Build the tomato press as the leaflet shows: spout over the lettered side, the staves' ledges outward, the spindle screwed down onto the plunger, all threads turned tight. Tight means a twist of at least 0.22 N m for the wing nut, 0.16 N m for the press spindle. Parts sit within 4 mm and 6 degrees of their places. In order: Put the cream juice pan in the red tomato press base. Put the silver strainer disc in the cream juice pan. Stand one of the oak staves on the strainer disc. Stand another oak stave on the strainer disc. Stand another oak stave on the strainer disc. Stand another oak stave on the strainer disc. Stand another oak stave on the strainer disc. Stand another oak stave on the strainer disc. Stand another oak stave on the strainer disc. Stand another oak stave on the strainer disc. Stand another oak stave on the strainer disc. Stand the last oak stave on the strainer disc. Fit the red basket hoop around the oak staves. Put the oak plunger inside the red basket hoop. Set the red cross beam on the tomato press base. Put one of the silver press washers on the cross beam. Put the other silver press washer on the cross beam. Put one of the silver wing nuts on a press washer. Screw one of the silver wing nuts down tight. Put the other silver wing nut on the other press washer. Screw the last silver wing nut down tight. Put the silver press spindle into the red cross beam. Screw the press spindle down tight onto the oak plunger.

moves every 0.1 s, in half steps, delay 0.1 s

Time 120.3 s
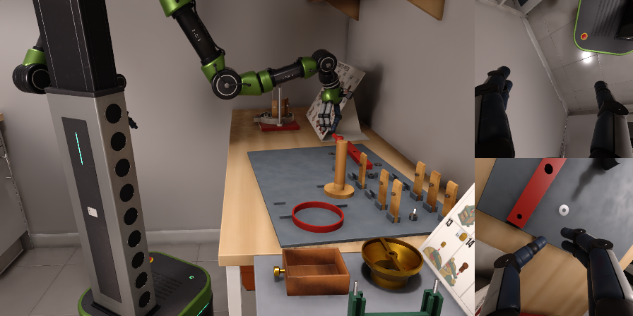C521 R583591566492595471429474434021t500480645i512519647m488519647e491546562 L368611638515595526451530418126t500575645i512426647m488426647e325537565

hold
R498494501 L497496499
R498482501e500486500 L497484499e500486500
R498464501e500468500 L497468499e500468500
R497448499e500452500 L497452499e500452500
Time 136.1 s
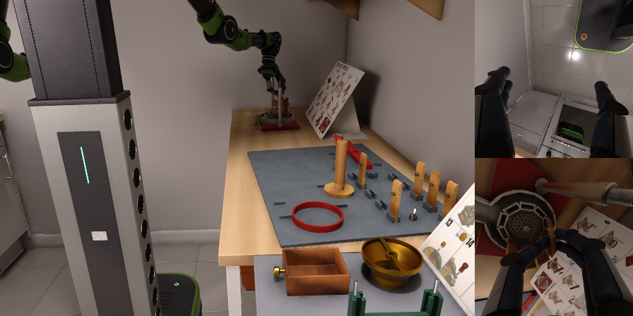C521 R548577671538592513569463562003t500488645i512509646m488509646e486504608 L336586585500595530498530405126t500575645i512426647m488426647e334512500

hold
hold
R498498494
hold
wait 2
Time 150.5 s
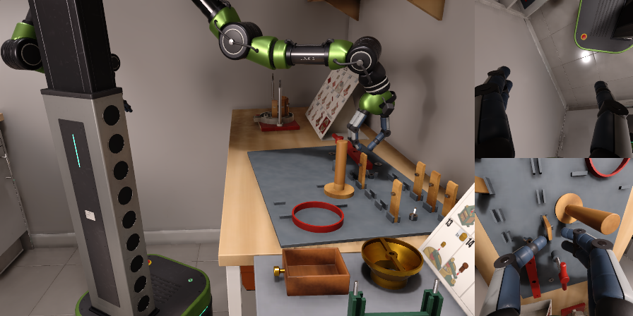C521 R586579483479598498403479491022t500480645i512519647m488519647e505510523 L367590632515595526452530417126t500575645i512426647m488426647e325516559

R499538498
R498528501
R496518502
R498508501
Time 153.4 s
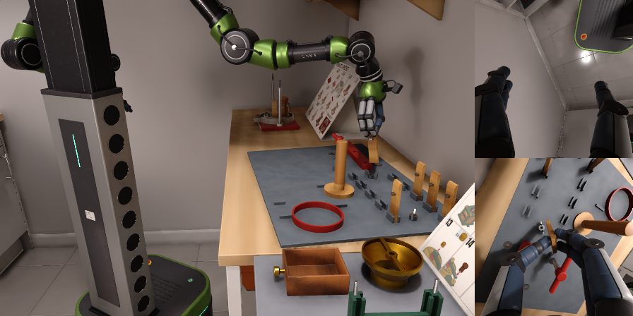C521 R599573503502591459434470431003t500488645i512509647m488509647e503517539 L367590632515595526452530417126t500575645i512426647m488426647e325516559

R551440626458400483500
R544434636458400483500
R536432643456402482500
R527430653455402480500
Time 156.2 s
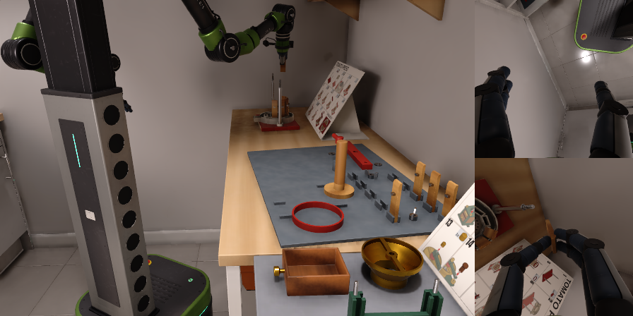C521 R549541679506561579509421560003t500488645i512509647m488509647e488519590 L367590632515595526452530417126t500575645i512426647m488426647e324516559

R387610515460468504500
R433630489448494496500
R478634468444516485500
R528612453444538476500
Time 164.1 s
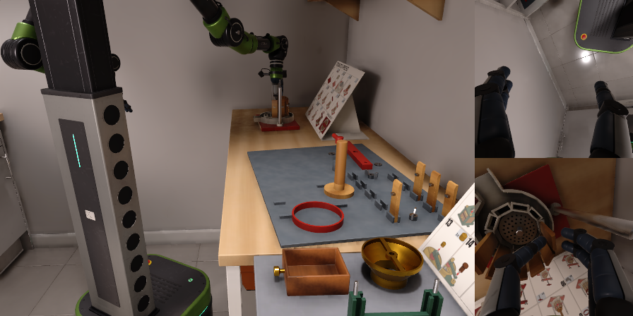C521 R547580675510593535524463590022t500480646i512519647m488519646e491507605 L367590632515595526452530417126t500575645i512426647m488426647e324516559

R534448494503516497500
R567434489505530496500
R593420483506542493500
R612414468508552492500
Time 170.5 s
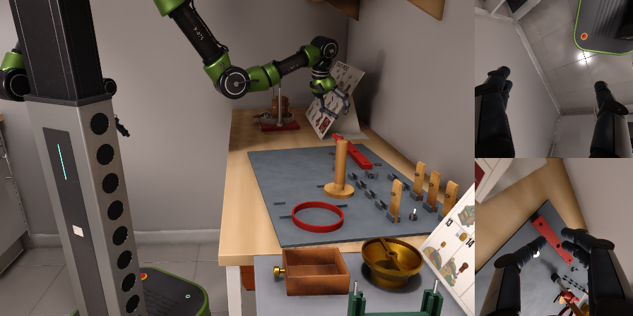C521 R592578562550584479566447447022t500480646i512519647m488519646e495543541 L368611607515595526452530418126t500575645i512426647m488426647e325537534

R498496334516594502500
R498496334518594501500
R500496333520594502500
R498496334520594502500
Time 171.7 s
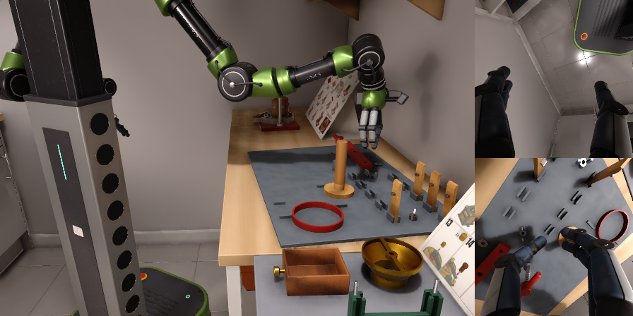C521 R591577479495598479436481426022t500480646i512519647m488519646e503537510 L368611607515595526452530418126t500575645i512426647m488426647e325537534

R497496332534588499500
R496496339533584497500
R495496353531576496500
R493496384524560496500
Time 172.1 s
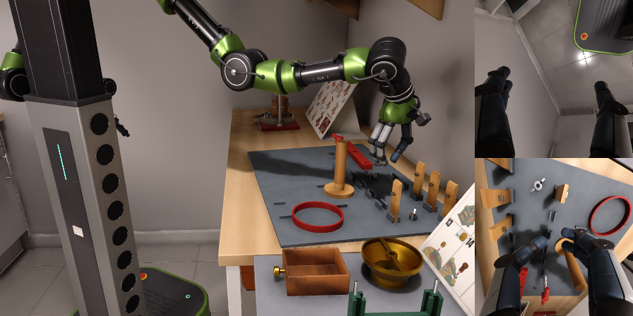C521 R590577448491599507405493471022t500480646i512519647m488519646e508524488 L368611607515595526452530418126t500575645i512426647m488426647e325537534

R495496420518542497500
R496496458509524496500
hold
hold
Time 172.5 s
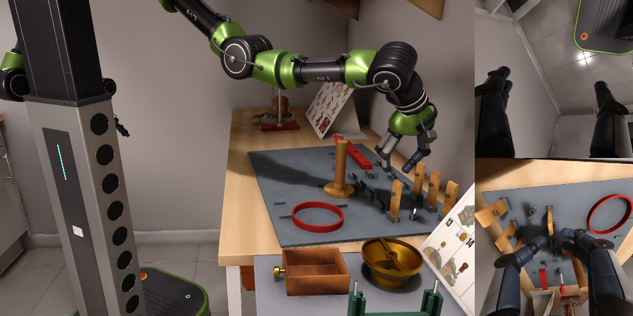C521 R590577437494598518401496489022t500480646i512519647m488519646e508518481 L368611607515595526452530418126t500575645i512426647m488426647e325537534

R501498502
hold
hold
hold
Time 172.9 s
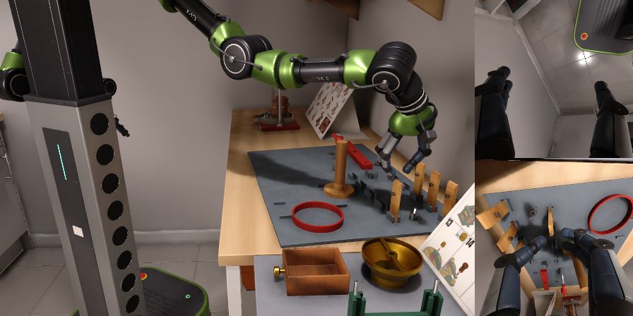C521 R590577437495598517401497490022t500480646i512519647m488519646e508518480 L368611607515595526452530418126t500575645i512426647m488426647e325537534

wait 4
R498498505
hold
hold
R499496503
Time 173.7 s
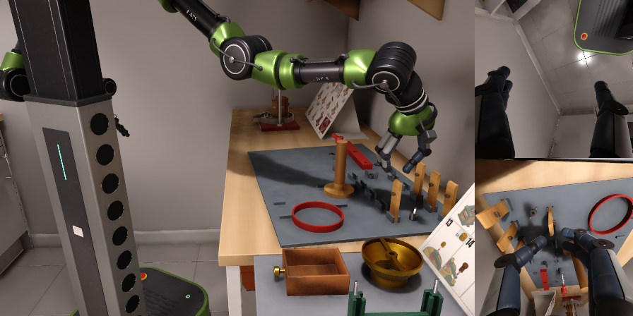C521 R590577438495598517401497489022t500480646i512519647m488519646e508518481 L368611607515595526452530418126t500575645i512426647m488426647e325537534

hold
hold
R501510502
R503526501
R503542501
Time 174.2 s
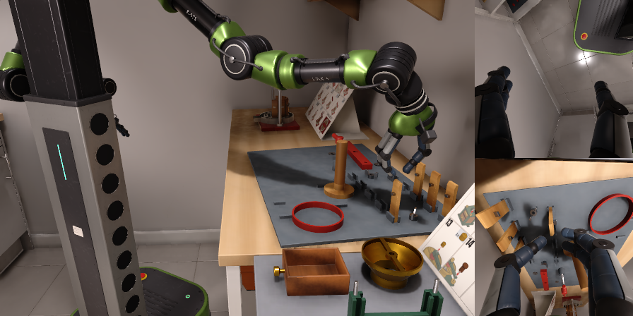C521 R590578438495598517401497489022t500480646i512519647m488519646e508518481 L368611607515595526452530418126t500575645i512426647m488426647e325537534

R503550501
R501544502
R499532503
R498516501
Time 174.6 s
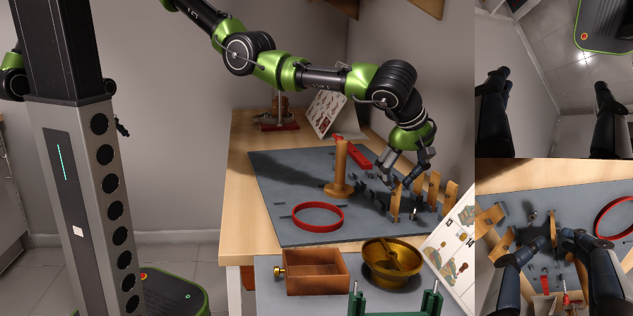C521 R591586438495598517401497489022t500480646i512519647m488519646e509516480 L368611607515595526452530418126t500575645i512426647m488426647e325537534

hold
hold
R497498503
hold
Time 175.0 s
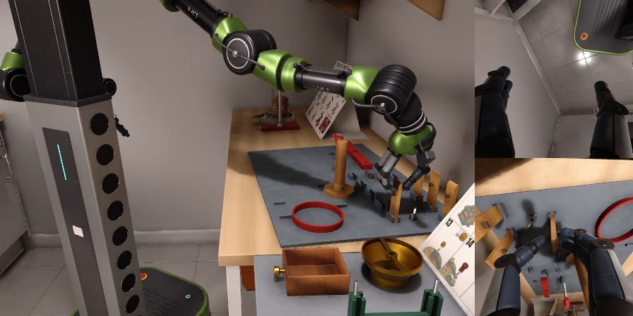C521 R591587437495598517401497489022t500480646i512519647m488519646e510515479 L368611607515595526452530418126t500575645i512426647m488426647e325537534

hold
Rt500505500i500496500m500496500
Ri500495500
Rt500505500i500495500m500495500
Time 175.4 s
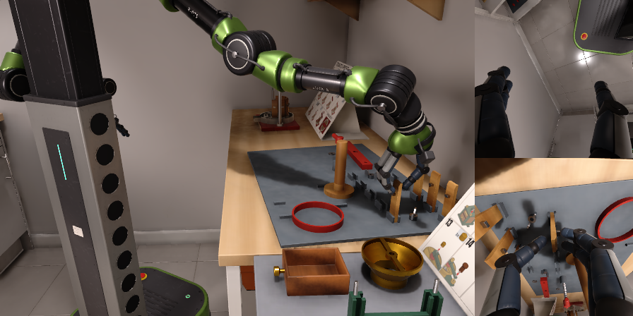C521 R591587438495598517401497489018t500482646i512518647m488518646e510515480 L368611607515595526452530418126t500575645i512426647m488426647e325537534

Rt500505500i500495500m500495500
Rt500505500i500495500m500495500
Rt500505500i500495500m500495500
Rt500505500i500495500m500495500
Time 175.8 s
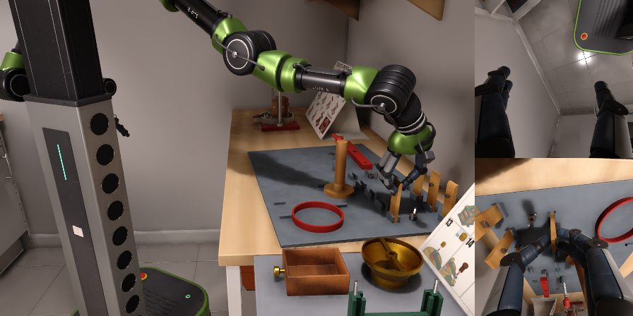C521 R591587438495598517401497489006t500488646i512512647m488512647e510515480 L368611607515595526452530418126t500575645i512426647m488426647e325537534

Rt500501500i500499500m500499500
Rt500505497i500497498m500497498
Rt500509495i500494497m500494497
R498496501t500511494i500491496m500492496
R498488501
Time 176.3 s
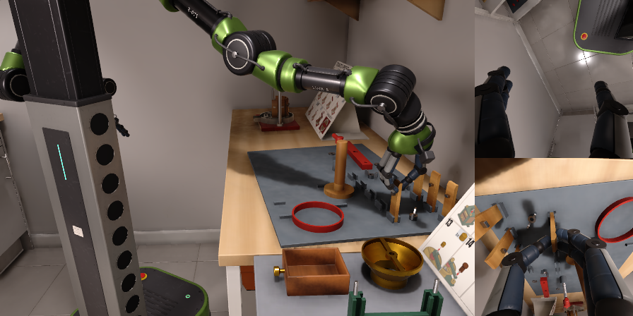C521 R591587438495598517401497489004t500490645i512511647m488511646e510515480 L368611607515595526452530418126t500575645i512426647m488426647e325537534

R499478503499500503500t500509496
R501464517497494503500
R507454536494488507500
R516456569485470511500
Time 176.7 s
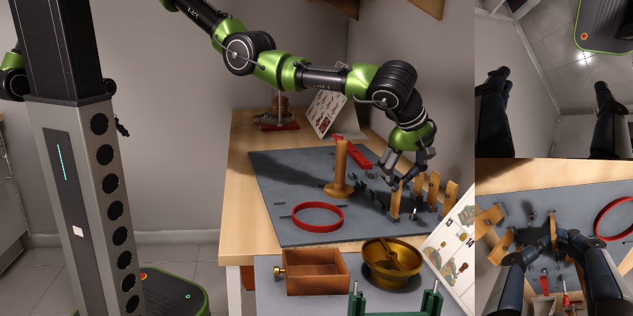C521 R591584438494598516401496489003t500490645i512511646m488511646e510516480 L368611607515595526452530418126t500575645i512426647m488426647e325537534

R529466601475454517500
R542478626464436517500
R551484637456424514500
R553486643453416511500
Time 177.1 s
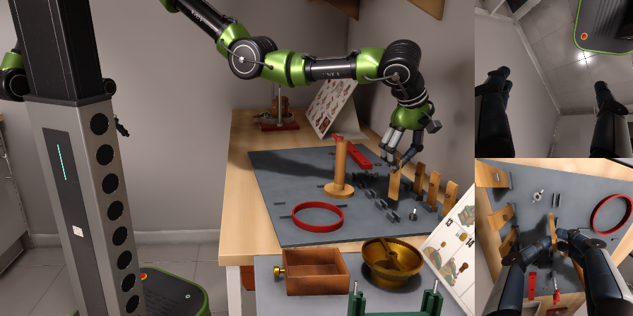C521 R596578455483599497409483462003t500490645i512511646m488511646e515520494 L368611607515595526452530418126t500575645i512426647m488426647e325537534

R551480643450414510500
R547474647452414509500
R544468653451416507500
R538462658451416507500
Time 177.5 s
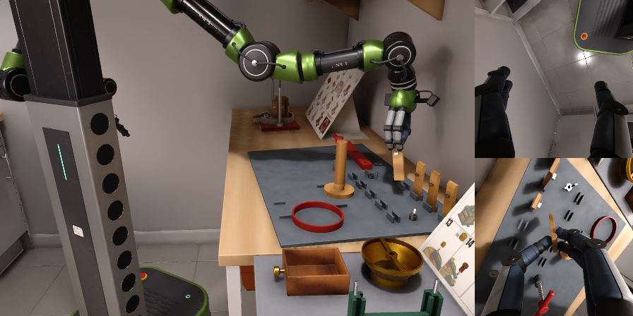C521 R605575476487592464435465433003t500490645i512511646m488511646e518523508 L368611607515595526452530418126t500575645i512426647m488426647e325537534

R533458662451418507500
R523454664453420507500
R515450665453422507500
R506448664455426506500
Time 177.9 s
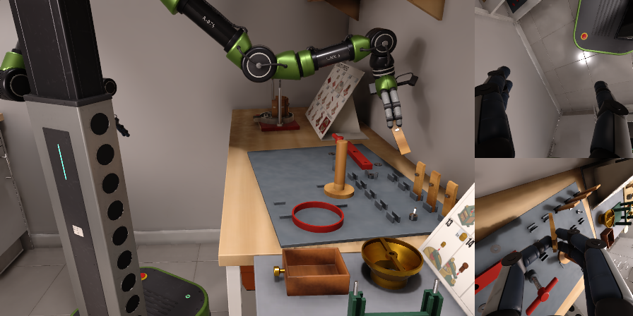C521 R612567506512575435478438424003t500490645i512511646m488511646e516528531 L368611607515595526452530418126t500575645i512426647m488426647e325537534

R497446664457430505500
R486446664458434504500
R477446663458436504500
R468448661460438504500
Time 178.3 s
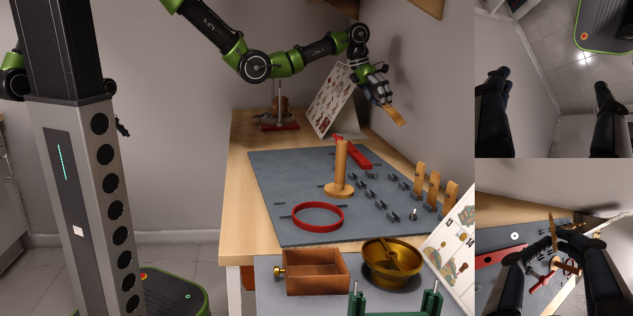C521 R613558535539558429510420441003t500490645i512511646m488511646e510532545 L368611607515595526452530418126t500575645i512426647m488426647e325537534

R460446658460442504500
R449446653462444503500
R444444651462446503500
R443444649467444503500
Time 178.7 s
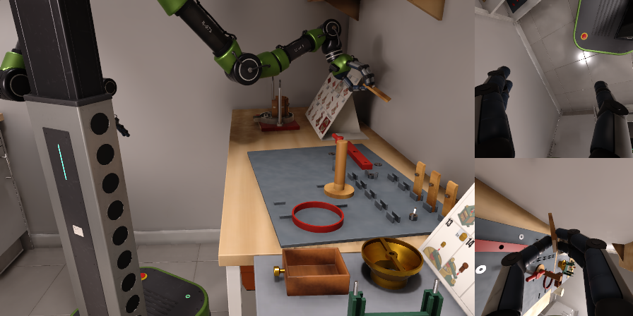C521 R607549562563543435528410468003t500490645i512511646m488511646e502534557 L368611607515595526452530418126t500575645i512426647m488426647e325537534

R448448641471446503500
R463462598480462504500
R480480550
R495492513
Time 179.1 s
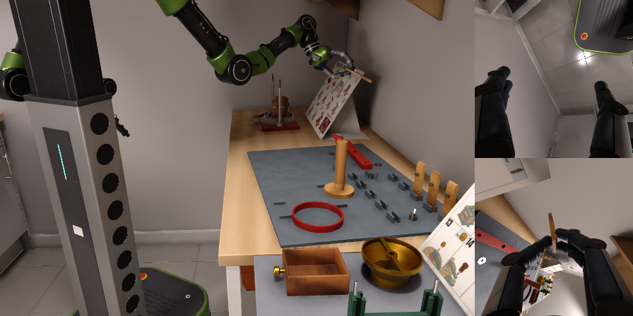C521 R599541584579535449536407492003t500490645i512511646m488511646e497535564 L368611608515595526452530418126t500575645i512426647m488426647e325537534

hold
hold
hold
hold
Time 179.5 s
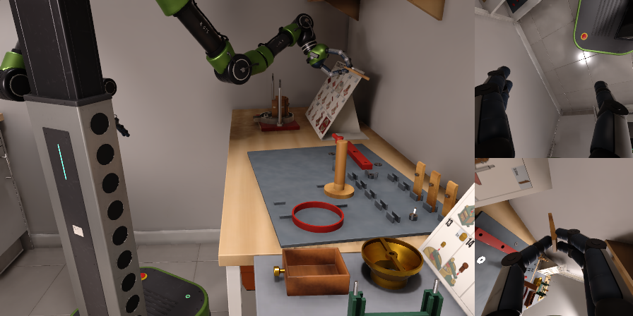C521 R600540585579535449537407493003t500490645i512511646m488511646e497535564 L368611607515595526452530418126t500575645i512426647m488426647e325537534

R497498497
R496496495
hold
hold
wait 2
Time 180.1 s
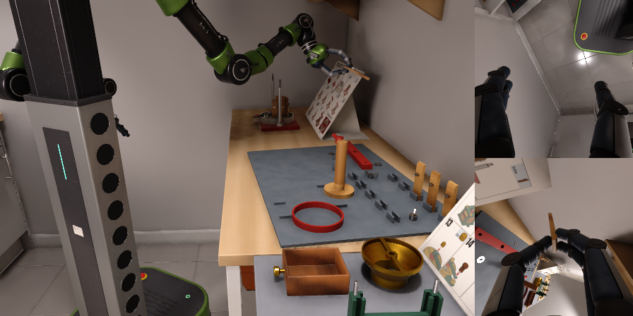C521 R599540585579535449537407493003t500490645i512511646m488511646e497535564 L368611607515595526452530418126t500575645i512426647m488426647e325537534

R494484552493474505500
R490472606488448512500
R485466650484426518500
R482470659482418520500t500508497i500490496m500492497
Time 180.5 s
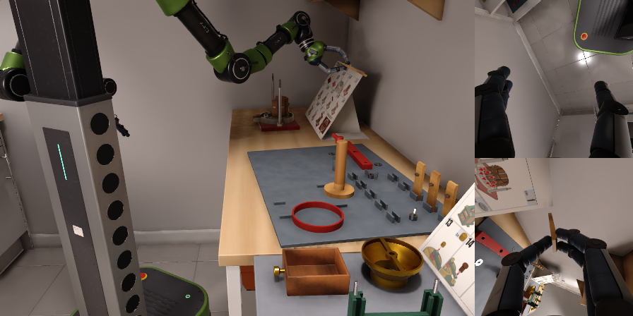C521 R599538596585536463541409504003t500490645i512511646m488511646e497534566 L368611607515595526452530418126t500575645i512426647m488426647e325537534

R477476662483412522500
R469478658483410522500
R455480656481408523500
R442480652481408521500
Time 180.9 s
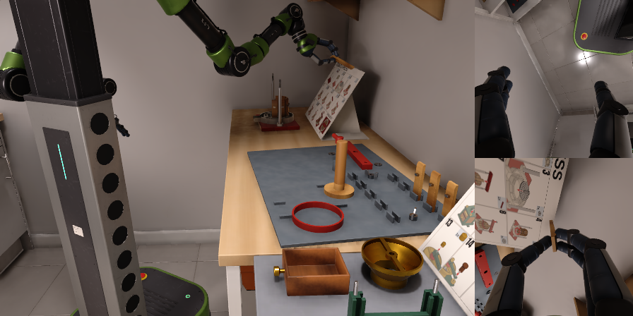C521 R594534628587548509541418539003t500490645i512510646m488510646e497528575 L368611608515595526452530418126t500575645i512426647m488426647e325537534

R429478647482408518500
R419476642481406517500
R407476634482406514500
R397474626481404512500
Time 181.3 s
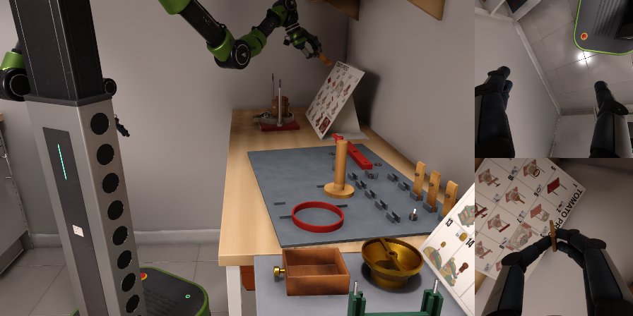C521 R583531651569558542523426564003t500490645i512510646m488510646e497524580 L368611608515595526452530418126t500575645i512426647m488426647e325537534

R385476613481404512500
R377482604480404510500
R367498591477408507500
R362520573474416506500
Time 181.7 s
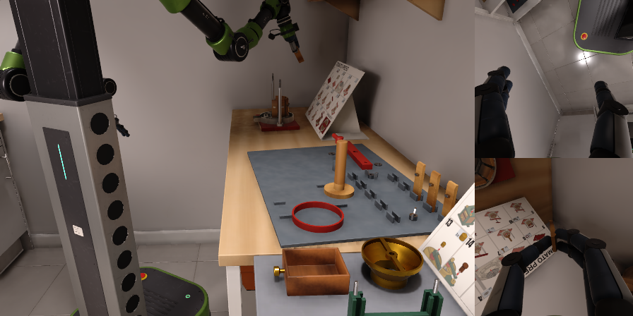C521 R560528674529570565483437575003t500490645i512510646m488510646e495517589 L368611608515595526452530418126t500575645i512426647m488426647e325537534

R360550554469430504500
R365576535464442502500
R377600512461456499500
R395612492462468497500
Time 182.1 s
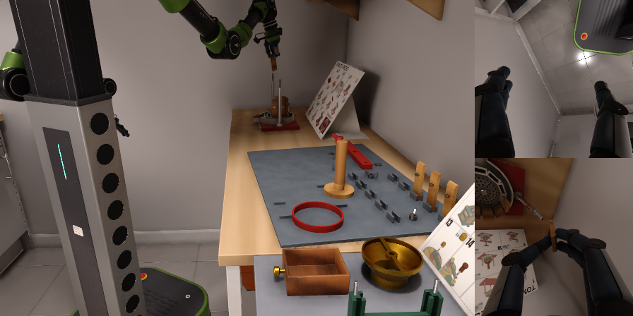C521 R539538682505581558457449575003t500490645i512510646m488510646e489517593 L368611608515595526452530418126t500575645i512426647m488426647e325537534

R430620462465486495500
R469620437470502491500
R512614419479520487500
R538604419488530486500
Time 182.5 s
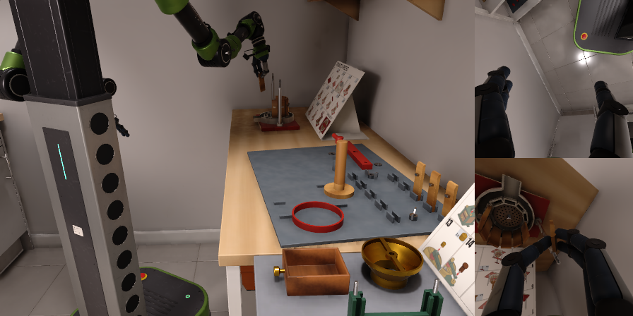C521 R528561673506592540451468581003t500490645i512510646m488510646e479526590 L367611608515595526452530418126t500575645i512426647m488426647e325537534

R549586445495530487500
R544568480497522488500
R529546507
R515530520
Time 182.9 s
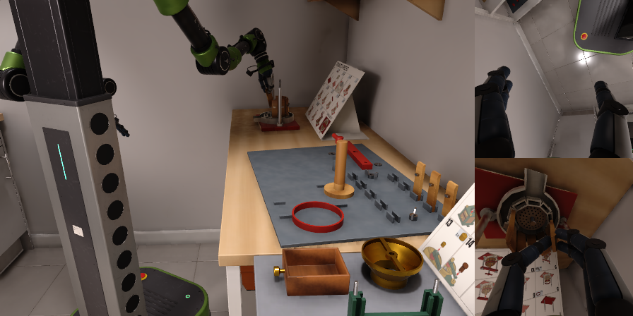C521 R535573667517592536461473588003t500490645i512510646m488510646e479530586 L368611607515595526452530418126t500575645i512426647m488426647e325537534

hold
R500504506
R500498500
hold
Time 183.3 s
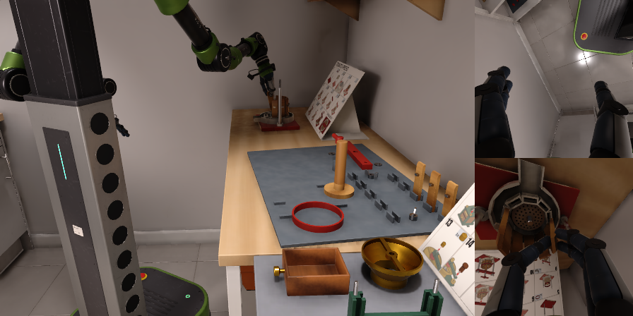C521 R537576669519592535462474589003t500490645i512510646m488511646e480527588 L368611608515595526452530418126t500575645i512426647m488426647e325537534

hold
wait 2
R500500500
R502500499
hold
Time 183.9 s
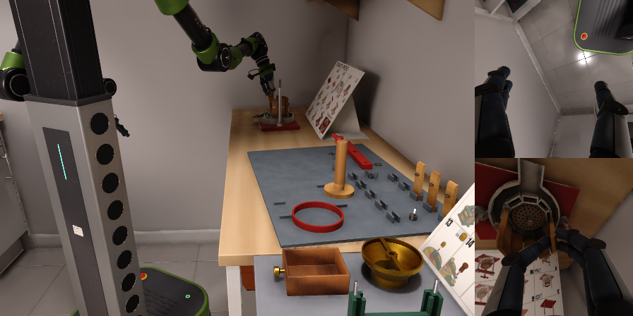C521 R537576669519592535462474589003t500490645i512510646m488511646e480527589 L368611608515595526452530418126t500575645i512426647m488426647e325537534

hold
hold
hold
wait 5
R498498496
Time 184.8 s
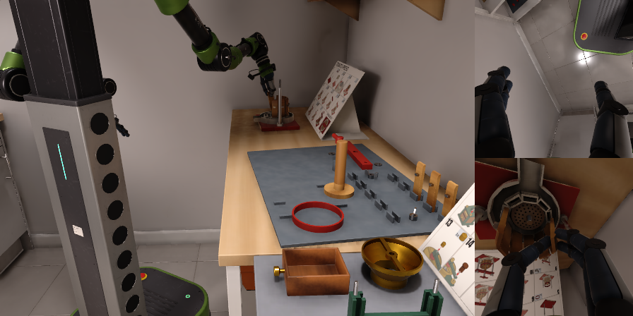C521 R537576669519592535462474589003t500490645i512510646m488511646e480527589 L368611608515595526452530418126t500575645i512426647m488426647e325537534

hold
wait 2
R493494499
R488492498500498500500
R481488497496486502500
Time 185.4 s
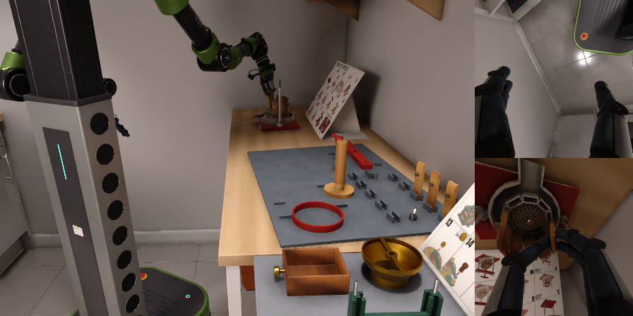C521 R536576669518592535461474588003t500490645i512510646m488510646e480527588 L368611608515595526452530418126t500575645i512426647m488426647e325537534

R481486495492470501500
R482486494486448504500
R489488494482428503500
R494490492478416505500
